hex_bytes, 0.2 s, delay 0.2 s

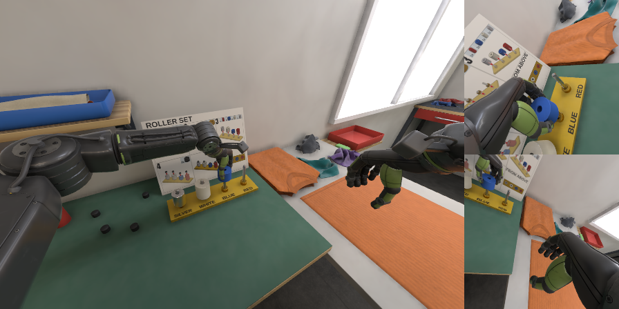R 300 264 267, 0 100 -1, -8 1 100, 49, tips 14 15 124, 21 79 125, 4 79 125, -13 80 122, -28 81 110. L -26 381 493, 0 100 1, -31 1 -95, 46, tips 16 -16 124, 22 -76 126, 4 -78 125, -13 -69 121, -28 -88 110. Base. Head 0 32. Camera 495, 0 52 85, 100 0 0

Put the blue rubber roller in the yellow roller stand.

8008008008008008007BB8008008008008008008008008008008008008008008008097FD870800800800AC2800800800800800800800800800800800800800800800800800800800800
